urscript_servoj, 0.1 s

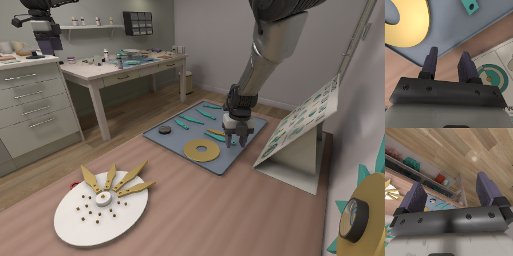R joints 72 22 -93 83 -105 78 -117, 553 -81 319, 0 0 -100, 0 -100 0, 94. L joints -24 64 -81 105 -24 -42 5, -93 373 68, 0 0 -100, -99 16 0, 40. Torso joints 702. Base. Camera 188 863 451, -21 -83 -52, -97 23 2
servoj([1.2577, 0.3901, -1.6294, 1.4446, -1.8403, 1.3623, -2.0494]) # right
rq_move(0) # right
servoj([-0.4139, 1.1202, -1.4183, 1.8273, -0.4242, -0.7323, 0.0902]) # left
rq_move(146) # left
set_torso([0.702])
set_base([0.000, 0.000, 0.0000])

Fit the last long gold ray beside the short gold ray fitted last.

servoj([1.2576, 0.3906, -1.6298, 1.4455, -1.8411, 1.3623, -2.0487]) # right
servoj([-0.5440, 0.9939, -1.3614, 1.8163, -0.5046, -0.8380, 0.3092]) # left
set_base([0.000, 0.000, 0.0001])
